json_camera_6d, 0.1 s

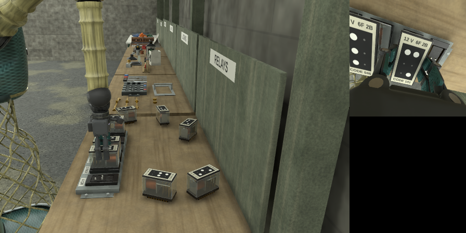R -282 140 1155, -1 94 34, 10 34 -93, 56. Base. Camera 1481, 1 -94 -34
{"arm": {"position": [-0.282, 0.140, 1.155], "rotation": [0.995, -0.025, 0.094, 0.097, 0.342, -0.935], "gripper": 0.056}, "base": [0.000, 0.000, 0.000]}

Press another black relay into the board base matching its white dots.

{"arm": {"position": [-0.283, 0.155, 1.161], "rotation": [0.995, -0.025, 0.096, 0.099, 0.344, -0.934], "gripper": 0.045}, "base": [0.000, 0.000, 0.000]}
